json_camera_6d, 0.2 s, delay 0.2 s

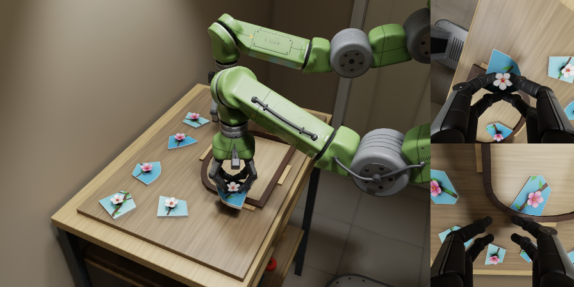R 34 -76 1173, 2 80 60, -41 56 -72, 32, tips 18 -24 147, 18 24 147, -18 24 147, -18 -24 147. L 42 93 951, 2 80 60, -100 1 2, 14, tips 18 16 146, 18 -14 145, -18 -5 142, -18 6 142. Base. Camera 1566, -2 -80 -60
{"right": {"position": [0.034, -0.076, 1.173], "rotation": [0.913, 0.228, -0.337, -0.406, 0.559, -0.722], "gripper": 0.032, "thumb": [0.018, -0.024, 0.147], "index": [0.018, 0.024, 0.147], "middle": [-0.018, 0.024, 0.147], "ring": [-0.018, -0.024, 0.147]}, "left": {"position": [0.042, 0.093, 0.951], "rotation": [-0.014, 0.595, -0.803, -1.000, 0.007, 0.022], "gripper": 0.014, "thumb": [0.018, 0.016, 0.146], "index": [0.018, -0.014, 0.145], "middle": [-0.018, -0.005, 0.142], "ring": [-0.018, 0.006, 0.142]}, "base": [0.000, 0.000, 0.000]}

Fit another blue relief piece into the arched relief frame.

{"right": {"position": [0.037, -0.112, 1.220], "rotation": [0.557, 0.496, -0.666, -0.830, 0.347, -0.436], "gripper": 0.032, "thumb": [0.018, -0.024, 0.147], "index": [0.018, 0.024, 0.147], "middle": [-0.018, 0.024, 0.147], "ring": [-0.018, -0.024, 0.147]}, "left": {"position": [0.072, 0.039, 1.021], "rotation": [-0.786, 0.386, -0.483, -0.618, -0.464, 0.635], "gripper": 0.000, "thumb": [0.018, -0.002, 0.138], "index": [0.018, 0.010, 0.134], "middle": [-0.018, 0.009, 0.135], "ring": [-0.018, -0.008, 0.135]}, "base": [0.000, 0.000, 0.000]}
